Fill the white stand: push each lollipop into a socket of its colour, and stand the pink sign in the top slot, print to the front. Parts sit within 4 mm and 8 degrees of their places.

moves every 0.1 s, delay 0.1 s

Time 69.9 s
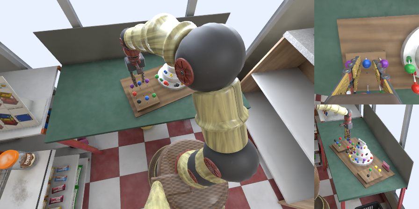C562 R472652370500600500591500542035e522535289

R501516499
R501507499
hold
hold
R501498499500500500479
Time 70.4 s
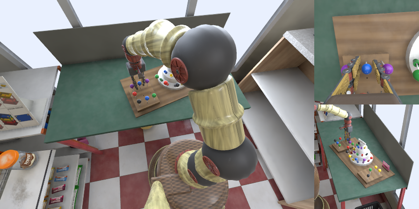C562 R472659370500600500591500542035e521537291

hold
hold
hold
hold
hold
hold
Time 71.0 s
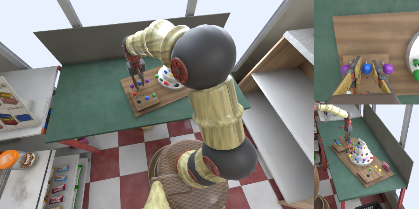C562 R472659370500600500591500542024e520537291

hold
hold
hold
R502496500
R502484500
